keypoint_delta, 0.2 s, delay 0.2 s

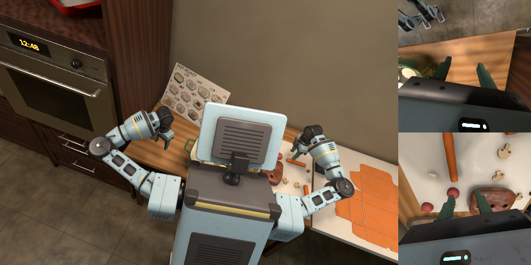R 730 1092 790, -5 100 -3, -11 -3 -99, 47. L -41 1050 752, -4 100 -6, -76 0 65, 60. Base. Camera 2081, 12 77 63, 99 -15 0

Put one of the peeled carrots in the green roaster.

R559536513521499503504503506 L500500500500501500500501500 B500500500
